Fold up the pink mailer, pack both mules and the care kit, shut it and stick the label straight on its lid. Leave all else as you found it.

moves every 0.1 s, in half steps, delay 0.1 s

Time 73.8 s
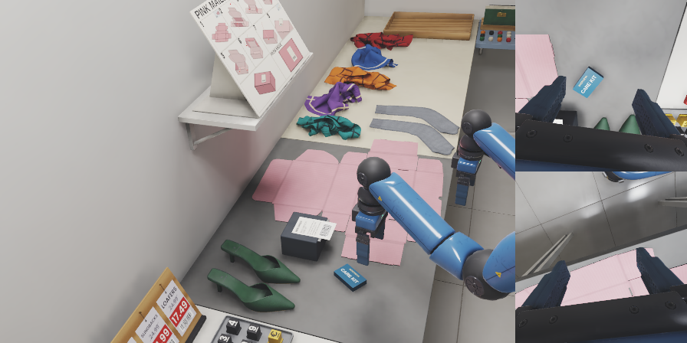C534 R627743551500600500448500415094e670709488 L547734490500600500448500415094e592697427

hold
R500494500 L500494500
R500480500e500482500 L500480500e500482500
R500464500e500464500 L500464500e500464500
R500456500e500456500 L500456500e500456500
R501460498e501458498 L501460498e501458498
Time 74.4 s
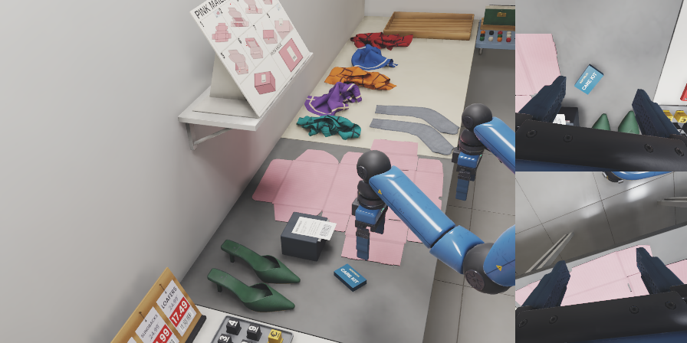C534 R627738551500600500448500415094e670705488 L547729490500600500448500415094e592693427

R501472498e501468498 L501472498e501468498
hold
R500498500
hold
hold
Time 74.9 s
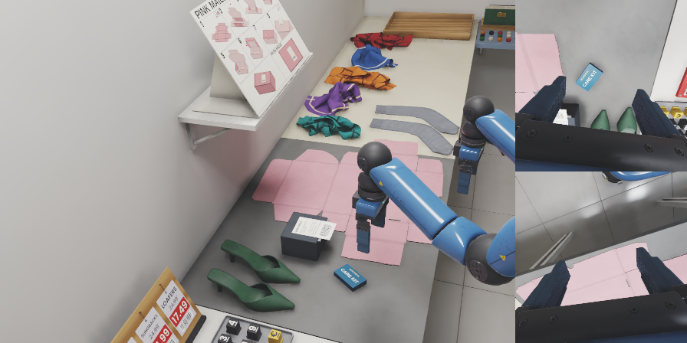C534 R627733551500600500448500415094e670699488 L547724489500600500448500415094e592687427

hold
hold
B501496501
L500498500 B504488502
B507480504
B510472505
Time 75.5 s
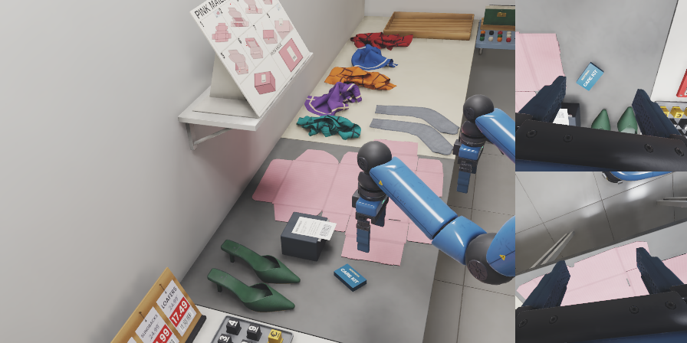C534 R627732553500600501448501414094e671699492 L547724491500600501448501414094e593687431

B512465506
B514459507
B516453509
B518448510
B519444511
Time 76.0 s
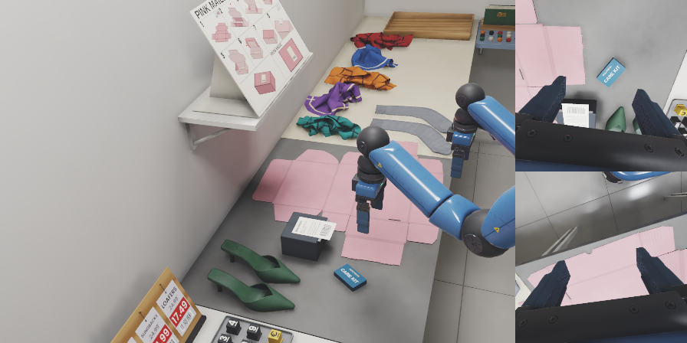C534 R628733572500600500450500413094e673699511 L550724509500600500451500413094e596687448

L501500503 B521441511
B522438511
B523435512
B522434512
B523434512
